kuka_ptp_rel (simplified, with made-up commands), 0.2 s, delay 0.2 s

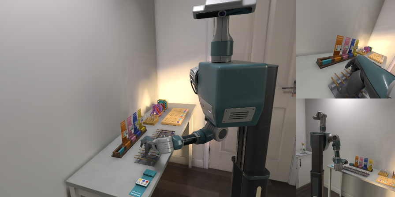R joints -21 13 -20 119 -61 -88 111, 364 -262 69, 48 -32 -82, 8 -91 40, 39, tips 15 10 125, 15 84 126, 6 43 74, -10 41 66, -22 39 60. Torso joints 792. Base. Camera 341 670 625, -3 -96 -26, -100 4 -5

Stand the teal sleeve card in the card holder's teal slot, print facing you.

PTP_REL {A1 3.53, A2 -2.01, A3 -4.23, A4 -0.96, A5 1.75, A6 -4.20, A7 -13.56}
GRIP(38.9)
